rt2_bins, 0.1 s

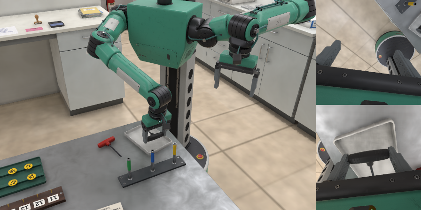R 532 215 47, -9 -15 -99, 87 -49 0, 79. L 484 497 324, 0 0 -100, 0 -100 0, 110. Camera 1381 704 809, -74 -41 -53, -49 87 0

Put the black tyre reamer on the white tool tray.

0 128 128 122 128 128 128 95 128 128 128 128 128 128 0
